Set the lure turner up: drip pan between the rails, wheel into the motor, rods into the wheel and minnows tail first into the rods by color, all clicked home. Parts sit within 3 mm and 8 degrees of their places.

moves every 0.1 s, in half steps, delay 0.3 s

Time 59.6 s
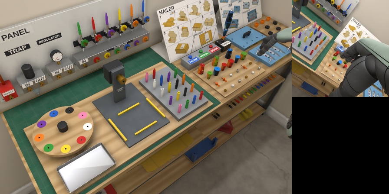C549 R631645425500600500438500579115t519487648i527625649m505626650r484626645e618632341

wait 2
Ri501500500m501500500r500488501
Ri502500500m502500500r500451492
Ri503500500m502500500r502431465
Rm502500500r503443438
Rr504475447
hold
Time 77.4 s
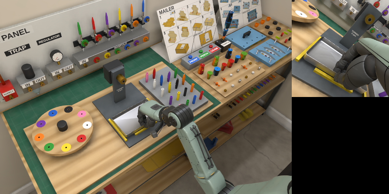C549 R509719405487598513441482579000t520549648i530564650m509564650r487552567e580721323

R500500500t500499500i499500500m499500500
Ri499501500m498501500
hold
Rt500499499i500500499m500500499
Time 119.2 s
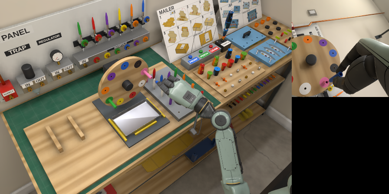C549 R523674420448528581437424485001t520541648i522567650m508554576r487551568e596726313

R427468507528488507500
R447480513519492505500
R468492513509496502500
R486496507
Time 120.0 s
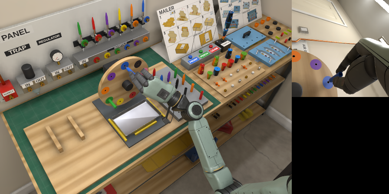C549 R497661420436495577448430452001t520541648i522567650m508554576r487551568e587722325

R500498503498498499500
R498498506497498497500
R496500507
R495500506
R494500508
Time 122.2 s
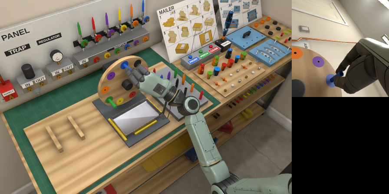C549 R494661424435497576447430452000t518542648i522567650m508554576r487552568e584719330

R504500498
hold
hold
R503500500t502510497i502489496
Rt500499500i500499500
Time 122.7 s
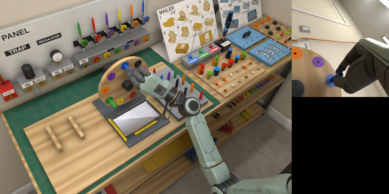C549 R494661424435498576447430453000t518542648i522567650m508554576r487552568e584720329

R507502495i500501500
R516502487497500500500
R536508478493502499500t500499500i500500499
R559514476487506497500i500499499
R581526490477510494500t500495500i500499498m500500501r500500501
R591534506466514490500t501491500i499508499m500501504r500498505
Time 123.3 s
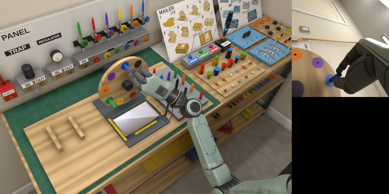C549 R497662422435499576447429454003t518541648i522572651m508554576r487552568e585721327

R593540520461516491500i498509500m500499505r500497508
R592542530459518489500t501496501m500498509r500497508
R594546537455518488500i499503501m500500505r500499506
R596548541452520489500m500502504
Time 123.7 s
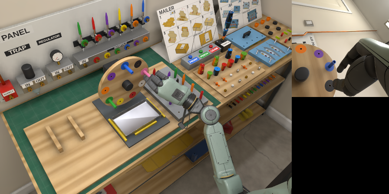C549 R515669421442518580440425473012t518534648i521576649m508554579r487550571e592724319

R595546545449522486500t501500500m500500503r500500502
R592544546448522485500m500500503
R589540543448522485500
R583536541448524485500m499500502
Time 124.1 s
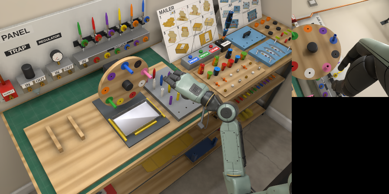C549 R536681429456549575432427508016t519532649i520581650m508554586r487549579e597724319

R576530537445524485500
R570528535445522485500
R567528535446522484500
R564532533448522485500
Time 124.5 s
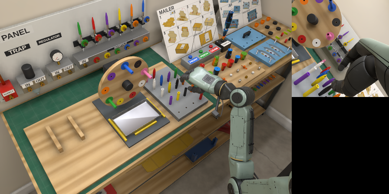C549 R556691438474580555430446546016t520532649i520581650m508553589r487548579e599720332

R555536528453520487500
R542540522462516489500
R527534515475510492500
R513524506488504495500
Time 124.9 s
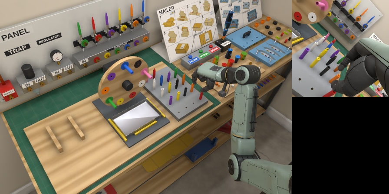C549 R572699444490597521436478573016t520532649i520581650m508553589r487548579e601711350

R504512501
hold
hold
R498514499501500498500t500501500i500497500
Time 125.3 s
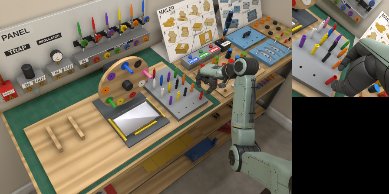C549 R577705446495600505440493580016t520532649i520581650m508553589r487548579e602706357

R500528500t500504500i501494500
R500530500t500505500i501493500
R500524500t500505500i501493500
R500514500t500504500i501493500
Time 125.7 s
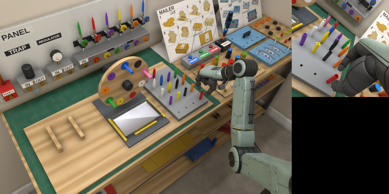C549 R577708446496600505440494580015t520532649i520580651m508553589r487548579e602707356

Rt500504500i501493500
Rt500504500i501493500
Rt499505500i500494500
Rt500503499i500495498
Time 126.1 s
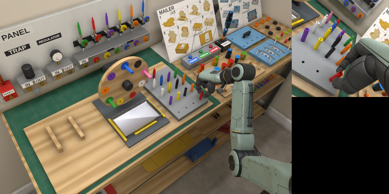C549 R577712446496600505440493580004t520538649i522570651m507553589r487548579e602709353

Rt501507497i501492496m501500497r500500497
R498492499t502511496i502489495m501500496r500500496
R497482495504498498500m500500496
R486468486514490496500m500500496r500500497
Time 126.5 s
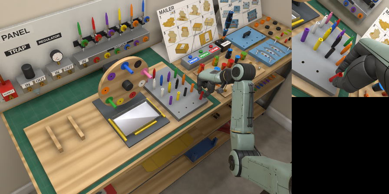C549 R577712446496600506440493579002t519539649i522567651m507553589r487548579e602709353

R475462474522480492500m500500496r500500497
R461466462533470488500m500500496r500500497
R452476455541462485500m500500496r500501497
R446484452545460483500m500500496r500501497
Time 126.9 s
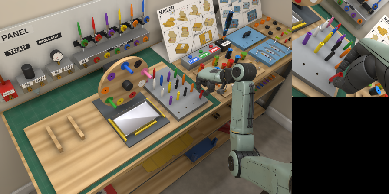C549 R575707444498599512435489576001t520540648i522567650m508553583r487548575e601709353

R441488456545458483500
R435492459545458483500m500501497r500501497
R429494464547458484500
R425494468546458486500
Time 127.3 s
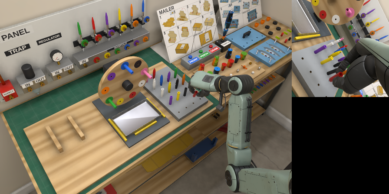C549 R564702436501590543415478549001t520540648i522567650m508553578r487549571e598715342

R421494473544458485500r499502499
R419500479547458484500
R420506483547458484500
R425514484547458484500
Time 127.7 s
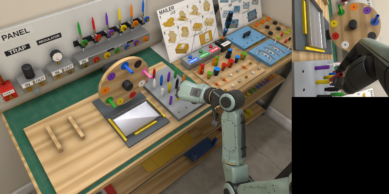C549 R548699429493570571403479511001t520540648i522567650m508554576r487550568e595721329

R429520485547458484500
R436528486546458486500
R441532487544460485500
R444534492544460485500
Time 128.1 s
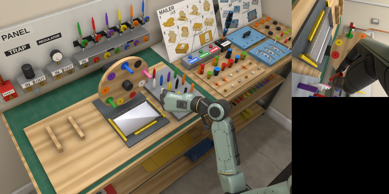C549 R530700426475543587403494475001t520540648i522567650m508554576r486552567e594724321

R444534495543460486500
R448530500538464485500
R450528507534470487500
R461520512523478491500
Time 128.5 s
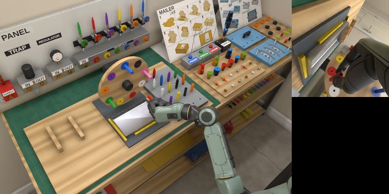C549 R515705423451517586416518449001t520540648i522567650m508554576r486552567e593724318

R475510511512488495500
R489502507
R497500503
R500500500500500500500
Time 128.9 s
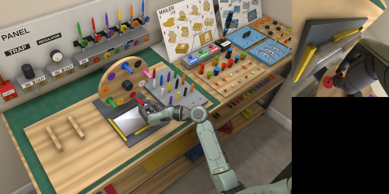C549 R505710424436503577429536440001t520540648i522567650m508554576r486552567e591723323

hold
hold
R499500502505500497500
R496498502512502492500
R495498503511502493500
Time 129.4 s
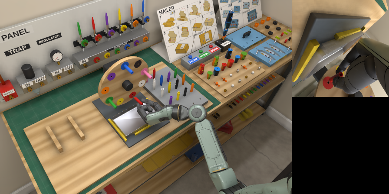C549 R504710425435502576430538439001t520540648i522567650m508554576r486552567e590722324

R495498506
R495500509
R494500508
R495500506
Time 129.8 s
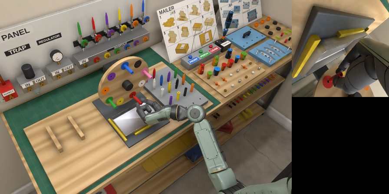C549 R503710426436500577431544443001t520540648i522567650m508554576r486552567e590722324

hold
hold
R497498503
R495498506t502516495i503484494
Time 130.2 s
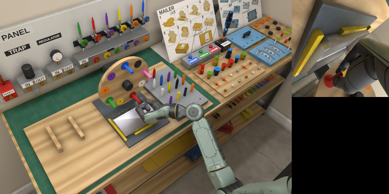C549 R502710427436500577431544442001t520540648i522567650m508554576r486552567e589722325

R495498509t502521493i504479492
R494500510i504478491
R490500515t502521493
R488498521
